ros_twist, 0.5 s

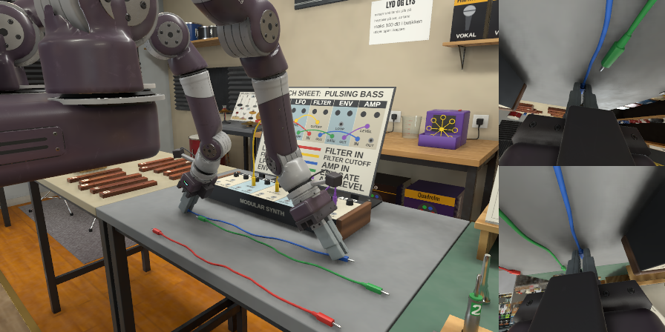R 454 -293 18, 6 -59 -81, 99 10 0, 9. L 409 159 18, -6 55 -84, -99 -10 1, 9. Base. Camera -130 -599 363, 71 67 -25, 68 -73 -2

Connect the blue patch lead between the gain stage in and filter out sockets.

right_twist: {linear: {x: -0.024, y: 0.010, z: 0.107}, angular: {x: 0.32, y: -0.16, z: -0.26}}
right_gripper: {position: 0.000}
left_twist: {linear: {x: 0.003, y: -0.025, z: 0.108}, angular: {x: -0.29, y: -0.16, z: 0.17}}
left_gripper: {position: 0.000}
cmd_vel: {linear: {x: 0.000, y: 0.000}, angular: {z: 0.000}}
